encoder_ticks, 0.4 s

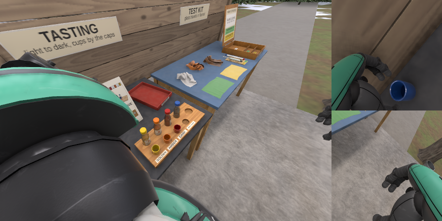R joints 81 49 -68 110 -120 82 -130, 519 -135 312, 0 0 -100, 99 14 0, 50, tips 15 14 124, 24 79 125, 6 79 126, -10 40 66, -21 39 59. L joints 55 94 -117 40 127 -26 20, 94 887 73, -14 -4 -99, -19 -98 7, 54, tips 15 -12 125, 24 -81 126, 6 -81 125, -10 -41 66, -21 -39 59. Torso joints 345. Base. Head 45 45. Camera 74 58 583, 47 50 -73, 71 -71 -3
2972,2602,1278,3299,678,2976,566,50,15,14,124,24,79,125,6,79,126,-10,40,66,-21,39,59,2675,3112,717,2500,3491,1755,2273,54,15,-12,125,24,-81,126,6,-81,125,-10,-41,66,-21,-39,59,345,0,0,2048,2559,2560

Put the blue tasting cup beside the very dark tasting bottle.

2972,2602,1278,3299,678,2976,566,50,15,14,124,24,80,125,6,79,126,-10,40,66,-22,40,58,2623,3046,647,2432,3698,1780,2175,54,16,-12,125,24,-82,126,6,-81,125,-10,-41,66,-21,-39,60,345,0,0,2048,2558,2560
